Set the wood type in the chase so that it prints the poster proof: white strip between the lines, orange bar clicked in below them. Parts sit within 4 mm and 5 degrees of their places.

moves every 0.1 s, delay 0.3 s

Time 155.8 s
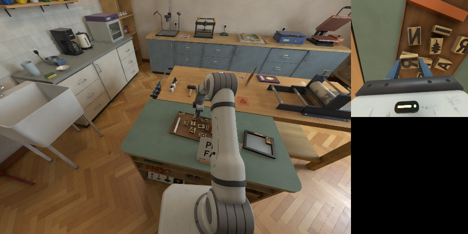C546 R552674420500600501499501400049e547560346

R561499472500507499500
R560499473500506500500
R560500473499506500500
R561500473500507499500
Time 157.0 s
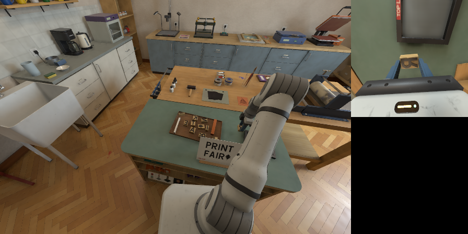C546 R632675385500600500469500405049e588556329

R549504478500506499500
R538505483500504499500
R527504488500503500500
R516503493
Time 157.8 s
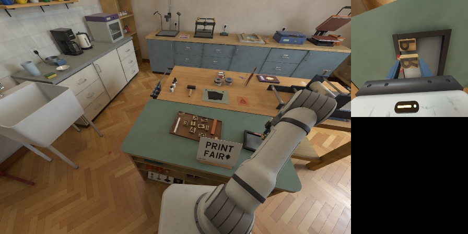C546 R660678372500600500460500408049e606565321

hold
R500500500
hold
hold
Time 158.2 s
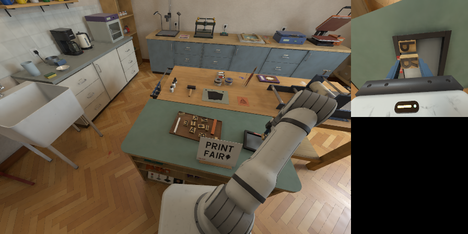C546 R661678372500600500459500409049e606565321

hold
R500505500
R500510500
R501513500
R501513500
R501511500
R502509501
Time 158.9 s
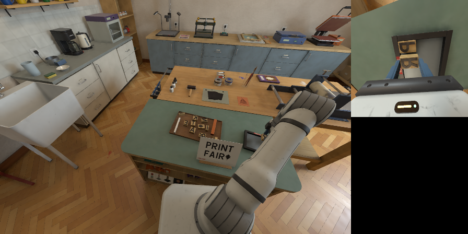C546 R661681372500600500459500409049e607567322

R503505501
R502502501
hold
hold
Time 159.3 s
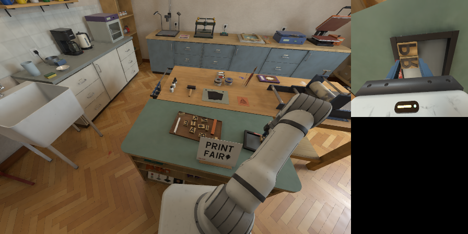C547 R662686373500600500459500409049e608570323

R500500500500500500515
R500500500500500500505
hold
hold
R500497500
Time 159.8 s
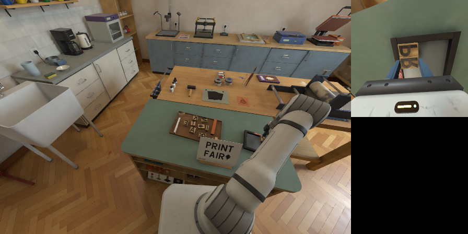C546 R662686373499600500459500409051e608570323

R500490500
R495486502500501500500
R487486505500502500500
R475489511500505500500
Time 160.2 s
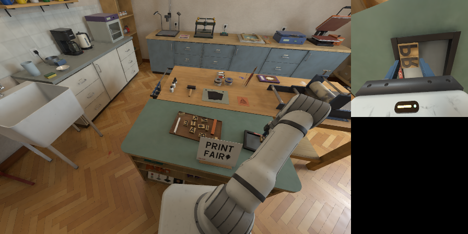C547 R662684373500600500459500409054e608569323

R462491518500507500500
R450493523500509500500
R442494526500511500500
R439495527500512500500
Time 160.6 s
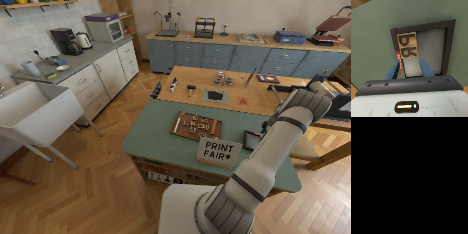C546 R652679377500600500454500411054e602563324

R438496528501512500500
R438497528501512501500
R438497528500512501500
R438497527500512501500
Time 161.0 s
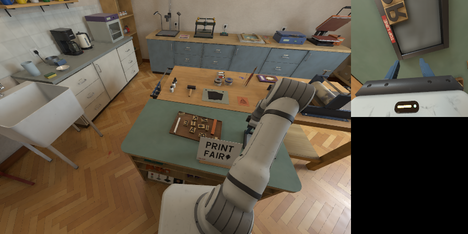C546 R627677388500600500439500420054e588557330

R438497528500512500500
R438498528500512500500
R438499528500511501500
R439499528500511501500
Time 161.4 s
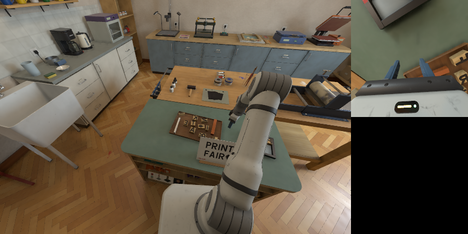C546 R598676401501600500425500434054e574555337

R439499528500512500500
R438500527500512500500
R438501527501512501500
R438501528501512501500
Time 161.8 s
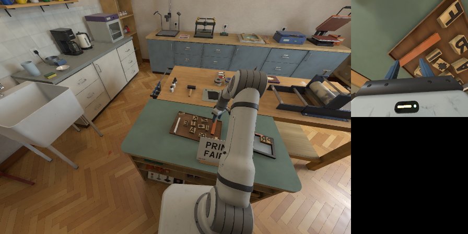C546 R572676413501600500415500448054e560557343

R438501528500512501500
R438502528500512500500
R438503527500512500500
R442503525501511501500
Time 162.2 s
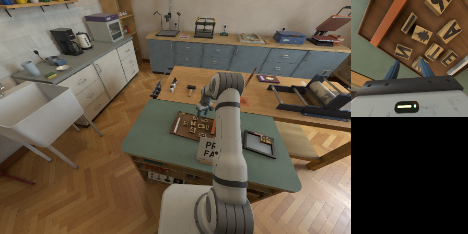C546 R549676423500600500408500461054e546563348

R450503523501509501500
R461503518500507500500
R472503513500505500500
R483502508501503501500
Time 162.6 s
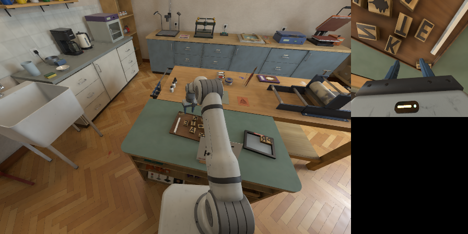C546 R523677435500600500402500478054e533574353

R492501503501502501500
R497500501
R499500500500500500500
R500500500
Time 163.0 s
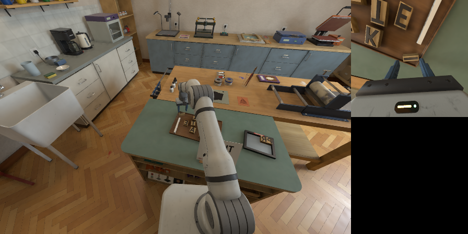C546 R516678438500600500402500482054e528579355

hold
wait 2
R500506500
R499512500
R499516500
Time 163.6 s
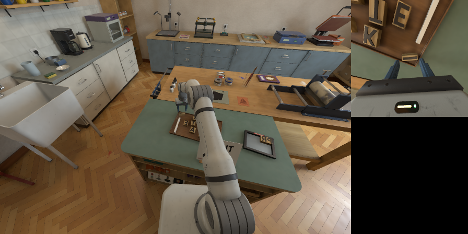C546 R516678438500600500402500482054e528579355

R500513500
R500509500
R500506500
hold
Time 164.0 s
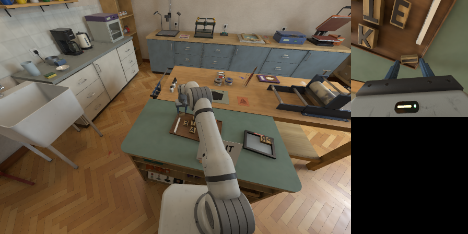C547 R516684438500600500402500482054e528583356

hold
hold
hold
R500500500500500500487
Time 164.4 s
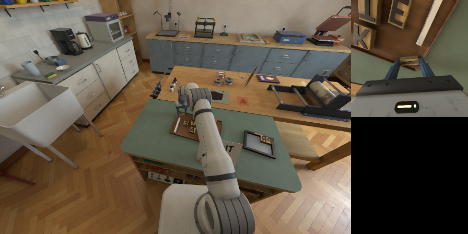C546 R516686438500600500402500482054e528584357

hold
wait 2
R500499500
R500494500
R500488500
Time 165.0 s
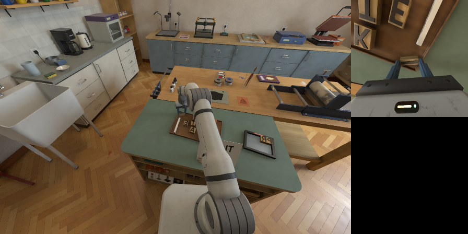C546 R516686438500600500402500482049e528584357

R500482500
R502480499
R509482496500498500500
R518486491499496500500
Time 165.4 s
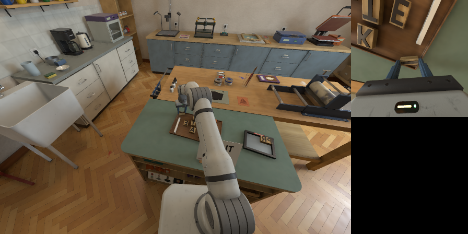C546 R516680438500600500402500482049e528581356

R531491486499494500500
R541494481500492500500
R551495477500490500500
R556496474500489500500
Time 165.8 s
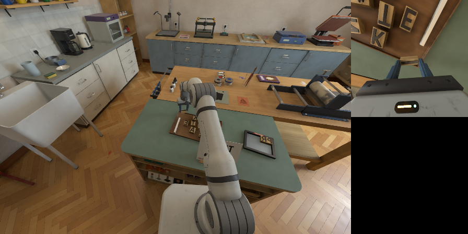C547 R523676435500600500403500477049e532574353

R559497473500488500500
R559497473500488499500
R559497473500488499500
R558498473499488499500
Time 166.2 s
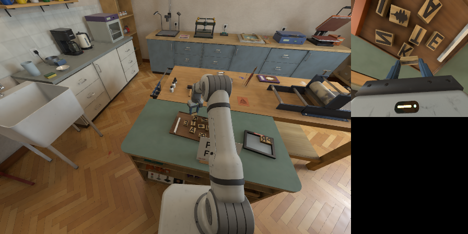C547 R549674423499600500408500460049e544563348

R559499473499488500500
R559499473500489500500
R559500473500489499500
R558500473500488499500
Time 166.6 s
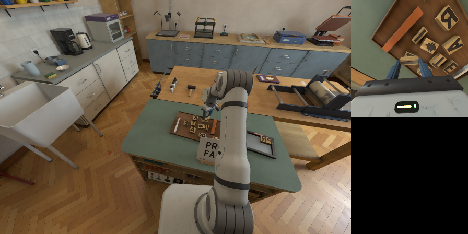C547 R574673412499600500417499444049e557557342

R558501473499488500500
R559501473500488500500
R559502473500488499500
R558502473500488499500
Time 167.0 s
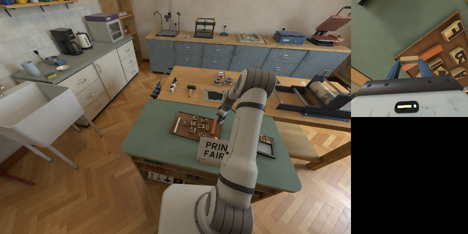C546 R595674402499600500426500433049e571554337

R558503473500488499500
R559503473500488500500
R559503473500489500500
R557504474499489499500
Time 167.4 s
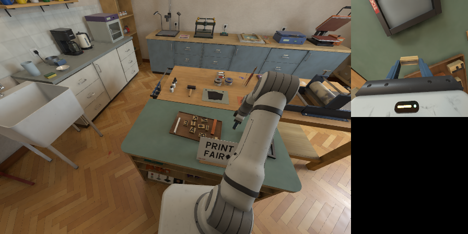C546 R620675391500600500439500421049e584555331

R551505477500490499500
R543505480500491499500
R532503485500493500500
R521503490500496500500
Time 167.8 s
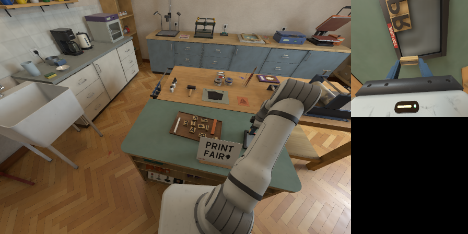C546 R643677380500600500453500412049e597559326

R512502495500498499500
R505501497
hold
R500500500
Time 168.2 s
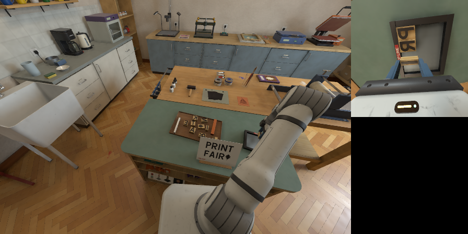C546 R654678375500600500459500409049e602563323

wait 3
R500505500
R500511500500500501500
R501514500
R501513500
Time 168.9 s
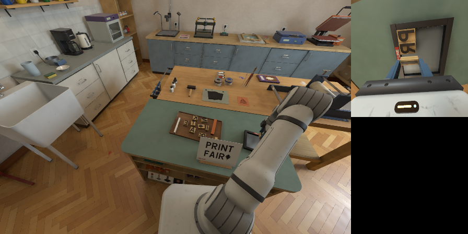C546 R654679375500600500459500409049e602563323

R501512500
R502509501
R503505501
R502503500
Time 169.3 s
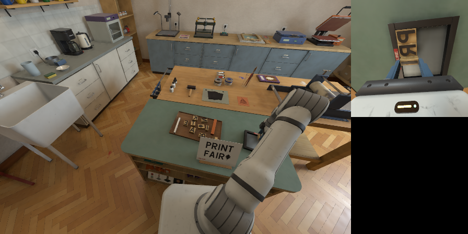C546 R654684375499600500459500409049e604567325

hold
hold
hold
R500500500500500499514
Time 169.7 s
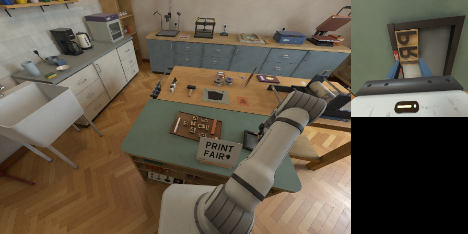C546 R655686376499600500459500409049e605568325

R500500500500500499505
R500500500500500500500
hold
R500496500
R500489500
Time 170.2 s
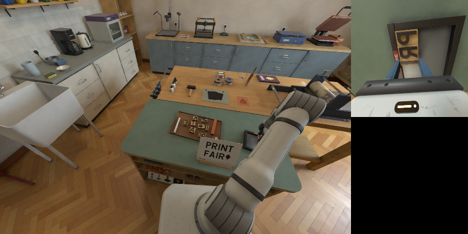C546 R655686376500600500459500409054e605568325

R496485502500502500500
R487485506500504500500
R475487512500509500500
R461490517500514500500
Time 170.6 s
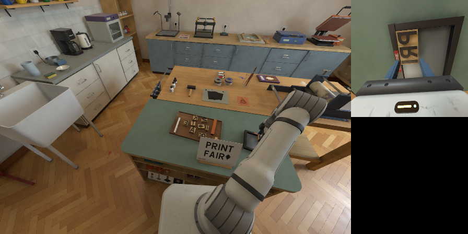C546 R654683376500600500458500409054e604566324

R451492521500518500500
R443494525500520500500
R439494527500522500500
R438495527500522500500
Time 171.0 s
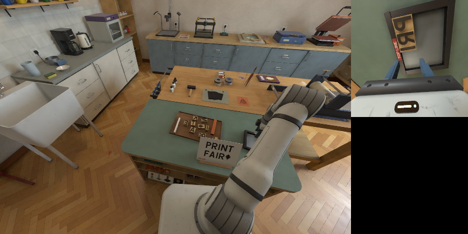C546 R642679381500600500445500416054e595560327

R438496527500522501500
R438498527500523501500
R438499527500523501500
R438500527500522500500
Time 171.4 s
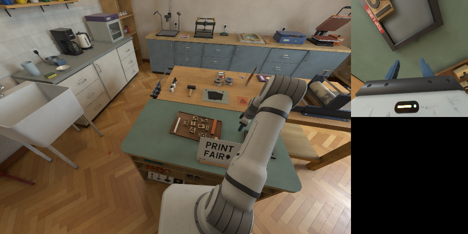C546 R614676394500600500420500440054e581556333

R438500527500522500500
R438502527501523501500
R443503526501521501500
R450504522500518500500
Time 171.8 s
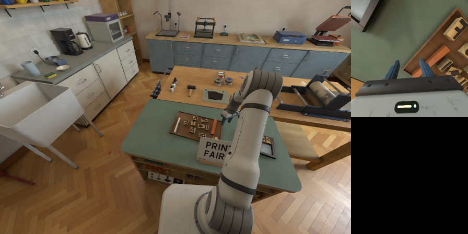C546 R591676404501600500406500465054e566556339

R461504517500515500500
R472503512500511501500
R484502507501506501500
R492502503
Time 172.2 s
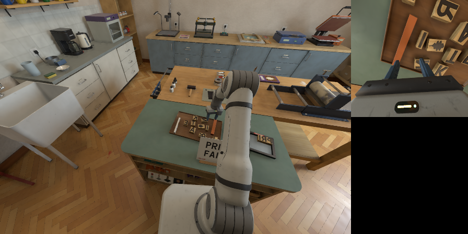C547 R568678414501600500400501494054e555559345

R497501501500501500500
R499500501
hold
hold
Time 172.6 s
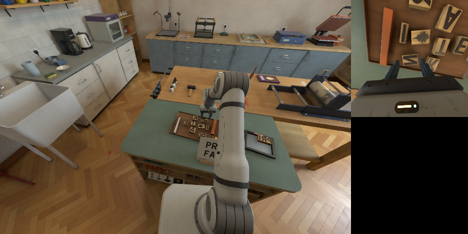C546 R562678416500600500400500502054e553560346

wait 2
R500503501500499500500
R500507502500498500500
R500510503
R500510502500499500500
